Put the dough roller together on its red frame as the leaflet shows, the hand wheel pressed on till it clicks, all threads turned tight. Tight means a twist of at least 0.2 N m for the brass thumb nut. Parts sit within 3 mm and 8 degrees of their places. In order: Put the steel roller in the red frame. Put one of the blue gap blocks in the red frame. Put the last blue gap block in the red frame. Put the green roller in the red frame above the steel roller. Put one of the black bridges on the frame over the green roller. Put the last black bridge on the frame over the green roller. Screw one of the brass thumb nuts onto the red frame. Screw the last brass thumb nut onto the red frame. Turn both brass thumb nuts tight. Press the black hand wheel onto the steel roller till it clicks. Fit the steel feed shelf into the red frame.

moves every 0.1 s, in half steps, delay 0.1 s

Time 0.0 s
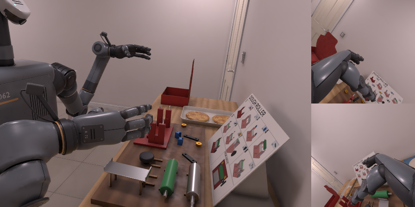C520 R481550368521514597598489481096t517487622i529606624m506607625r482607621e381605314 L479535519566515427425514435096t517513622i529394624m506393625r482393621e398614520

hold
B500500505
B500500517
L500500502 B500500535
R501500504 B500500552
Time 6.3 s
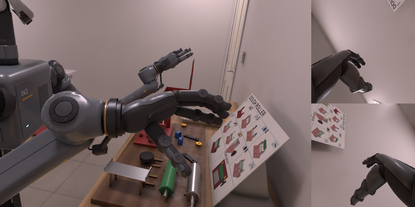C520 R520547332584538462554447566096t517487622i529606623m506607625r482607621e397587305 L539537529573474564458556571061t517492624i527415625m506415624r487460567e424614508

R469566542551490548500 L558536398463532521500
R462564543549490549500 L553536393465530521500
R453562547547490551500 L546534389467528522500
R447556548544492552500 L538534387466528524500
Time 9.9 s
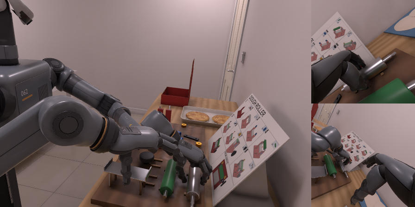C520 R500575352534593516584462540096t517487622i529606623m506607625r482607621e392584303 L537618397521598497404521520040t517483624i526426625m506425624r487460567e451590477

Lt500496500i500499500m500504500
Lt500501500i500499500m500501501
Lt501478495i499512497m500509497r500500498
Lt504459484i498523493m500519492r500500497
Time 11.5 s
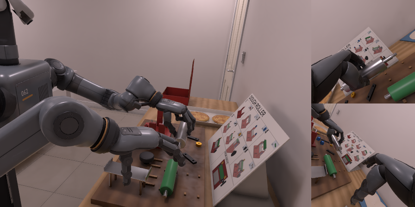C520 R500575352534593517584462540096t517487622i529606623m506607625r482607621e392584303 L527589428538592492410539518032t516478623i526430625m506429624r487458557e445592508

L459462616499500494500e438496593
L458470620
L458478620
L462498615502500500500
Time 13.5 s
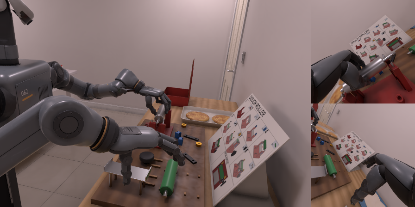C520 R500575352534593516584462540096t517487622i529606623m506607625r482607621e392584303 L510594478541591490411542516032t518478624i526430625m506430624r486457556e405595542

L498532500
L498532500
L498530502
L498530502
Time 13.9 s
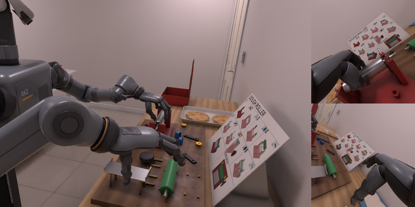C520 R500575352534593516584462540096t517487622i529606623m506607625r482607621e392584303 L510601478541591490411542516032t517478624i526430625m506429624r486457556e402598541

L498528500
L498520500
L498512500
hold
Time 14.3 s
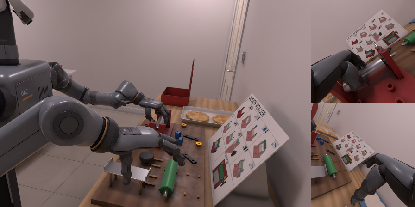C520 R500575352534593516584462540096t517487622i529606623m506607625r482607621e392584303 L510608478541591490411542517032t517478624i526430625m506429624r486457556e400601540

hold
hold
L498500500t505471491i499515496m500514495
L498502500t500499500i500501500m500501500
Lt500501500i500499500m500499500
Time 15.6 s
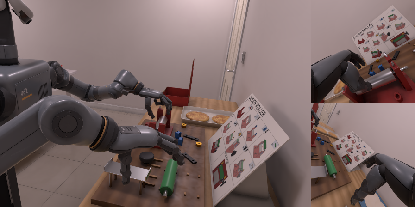C520 R500575352534593516584462540096t517487622i529606623m506607625r482607621e392584303 L512594479534594500406534494058t517490624i527417625m506416624r487460564e415596537

L560502496497440524500
L558516498495438525500r500500501
L557528500492440527500r500500501
L557546500488442526500
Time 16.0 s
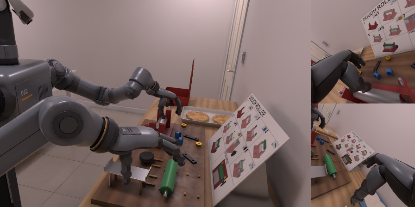C520 R500575352534593516584462540096t517487622i529606623m506607625r482607621e392584303 L523597479515599507414516451056t517490623i527417625m506417625r487460566e436594520

L553560501486446526500
L538564502490462518500
L520558500496478509500
L508536502
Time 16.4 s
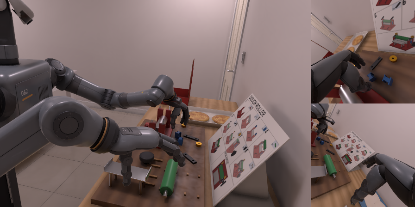C520 R500575352534593516584462540096t517487622i529606623m506607625r482607621e392584303 L531608479500600502430501428056t517490623i527417625m506417625r487460567e443593509

L502512502500498500500
hold
hold
L500512500500498500500t500497500i500502500m500503500e497502504
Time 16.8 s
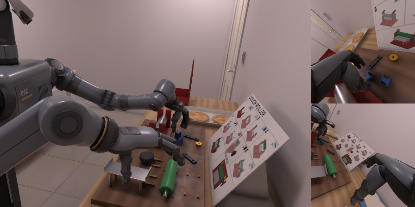C520 R500575352534593516584462540096t517487622i529606623m506607625r482607621e392584303 L531611479499600502432501427056t517490623i527417625m506417625r487460567e444594508

L498526500498494500500t500495500i500505500m500505500e495506503
L498528500t500495500m500505500
L500522500t500495500i500505500m500505500
Lt500496500i499505500m500505500
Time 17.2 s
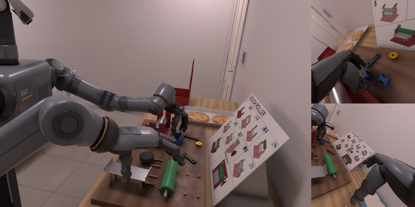C520 R500575352534593516584462540096t517487622i529606623m506607625r482607621e392584303 L531616479500600501434500425047t517485623i526422625m506422625r487460567e443595508

L500504500t500496500i499505500m500505500
Lt500496500i499506500m500505500
Lt500496500i499506500m500505500
Lt500496500i499506500m500505500
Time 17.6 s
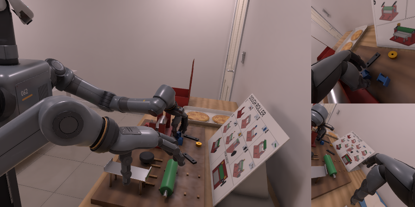C520 R500575352534593516584462540096t517487622i529606623m506607625r482607621e392584303 L531617479500600501434500425036t517480623i526428625m506428625r487460567e442596508

Lt500496500i499506500m500505500
Lt500496500i499506500m500505500
Lt500496500i499506500m500505500
Lt500496500i499506500m500505500
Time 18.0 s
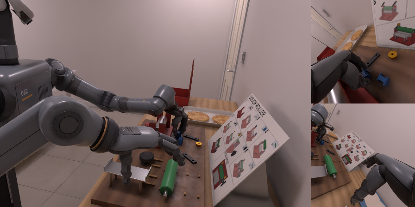C520 R500575352534593516584462540096t517487622i529606623m506607625r482607621e392584303 L531617479500600501434500425024t517476624i525436625m506434625r487460567e442596508

Lt500496500i499507500m500505500
Lt499500500i500503499m500505500
Lt500497499i500503498m500501499
Lt501490498i500505498m500503498r500500498
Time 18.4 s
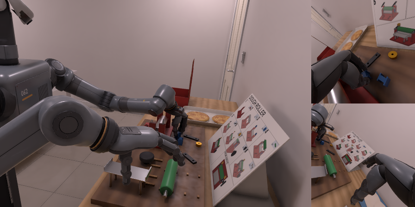C520 R500575352534593516584462540096t517487622i529606623m506607625r482607621e392584303 L531617479500600501434500425019t517475624i525441625m506439625r487460567e442596508

L498498500t502483496i499507498m500505497r500500497
L496482497500506498500t502483496i499508498
L495466497501516496500i499510497m500507497r500500497
L488454491499536494500t501484496r500500497
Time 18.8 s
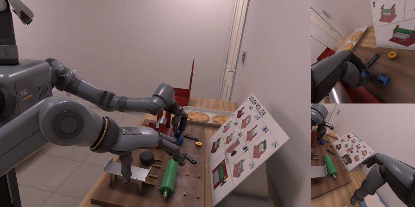C520 R500575352534593516584462540096t517487622i529606623m506607625r482607621e392584303 L531614479500600501432501427017t517473623i525440625m506439624r487460564e442596508

L478452487500552490500r500500497
L475450484502562488500r500500497
L475454483504566491500e468492555
L475454481504568491500r500499497e471486551
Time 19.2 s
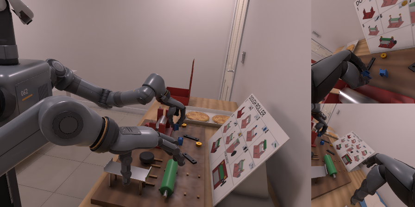C520 R500575352534593516584462540096t517487622i529606623m506607625r482607621e392584303 L527603475508600501407508465016t516473624i525441625m506439624r487460560e436595520

L475456481504568491500e472486547
L475460481506568493500
L475460483508568493500t503484496r500499499
L475462483509568496500
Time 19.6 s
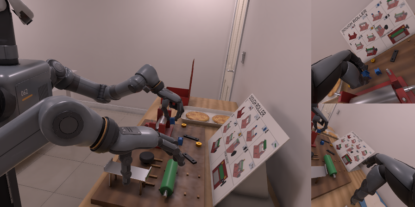C520 R500575352534593516584462540096t517487622i529606623m506607625r482607621e392584303 L522594471513599500402513516016t516473624i525441625m506439624r487458557e431591529

L475464481509568498500
L477464481508568500500
L477466481508568500500
L477470481508566502500
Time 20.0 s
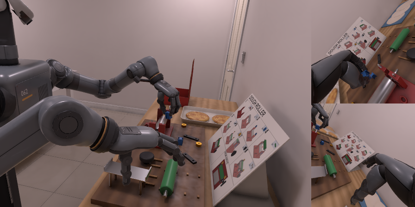C520 R500575352534593516584462540096t517487622i529606623m506607625r482607621e392584303 L516587467514599499423511563016t517473624i525441625m506439624r487458557e431586532

L477472481509568504500
L477474481509568504500
L477478481509568506500
L477484481509568508500
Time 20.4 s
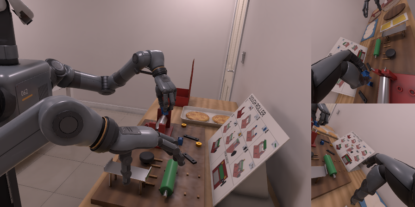C520 R500575352534593516584462540096t517487622i529606623m506607625r482607621e392584303 L511581462510599500463504593016t517473624i525441625m506439624r487458557e437580529

L479490481506568509500
L479500481506566511500
L481514482504564511500
L486534487502548509500
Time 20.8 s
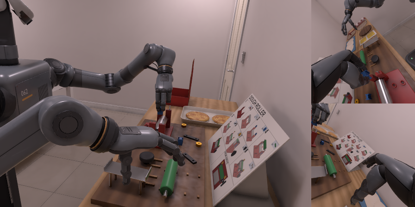C520 R500575352534593516584462540096t517487622i529606623m506607625r482607621e392584303 L507580459503600500506499600016t517473624i525441625m506439624r487458557e444576523

L491544492501528504500
L495532497502512502500
hold
hold
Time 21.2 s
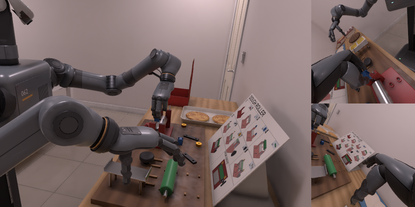C520 R500575352534593516584462540096t517487622i529606623m506607625r482607621e392584303 L505587457500600501525499597016t517473624i525441625m506439624r487458557e446577519

L500500500
hold
L503502496501496504500
L505504495504494509500t501483495m500506498r500499499
L503506495502496509500
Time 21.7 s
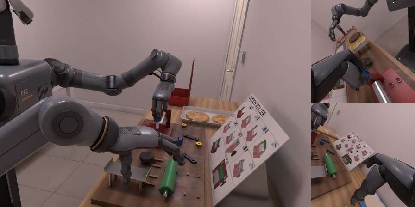C520 R500575352534593516584462540096t517487622i529606623m506607625r482607621e392584303 L506588457498600502523499597016t517473624i525441625m506439624r487458557e446577518

L501506496501498504500
L500508498
L500510500
L500512500
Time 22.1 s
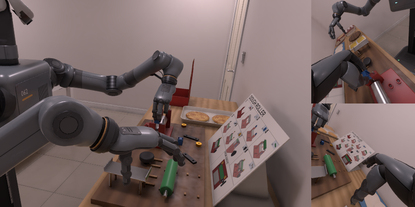C520 R500575352534593516584462540096t517487622i529606623m506607625r482607621e392584303 L506589456495600503522498598016t516472623i525441625m506439625r486457556e447577517

L500510500
L500508500
hold
hold
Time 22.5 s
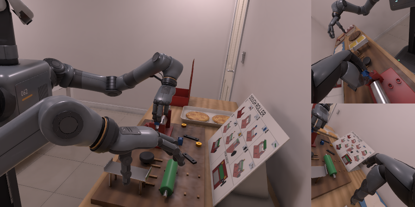C520 R500575352534593516584462540096t517487622i529606623m506607625r482607621e392584303 L506591456495600503521498598016t517472623i525440625m506439624r486457556e447578517

hold
L500518502
L500536502
L500544502
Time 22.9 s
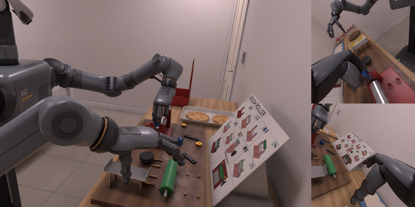C520 R500575352534593516584462540096t517487622i529606623m506607625r482607621e392584303 L506595456495600503522498598016t517472623i525440625m506439624r486457556e446580518

L500540502
L500526502
hold
hold
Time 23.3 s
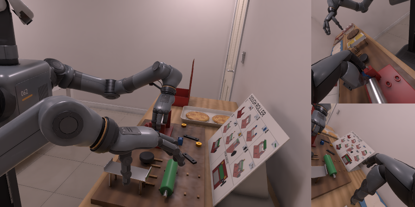C520 R500575352534593516584462540096t517487622i529606623m506607625r482607621e392584303 L506600456495600503522498598016t517472623i525440625m506439624r486457556e445582518

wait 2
Rr501492501
Rr503463497
Rr505438472
Rr504447451
Rr501474456
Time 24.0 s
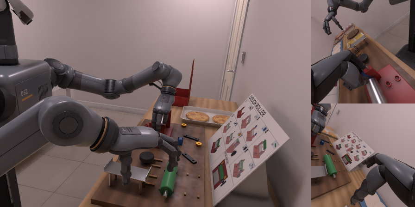C520 R500575352534593516584462540096t517487622i529606623m506607625r487553606e392584303 L506600456495600503522498598016t517472623i525440625m506439624r486457556e445582518

Rr500494476
Rr500498492
Rr500500495
R504494511500502500500t500505502i499495501m500494500r500501496 Lt501492498i500506498m500503499
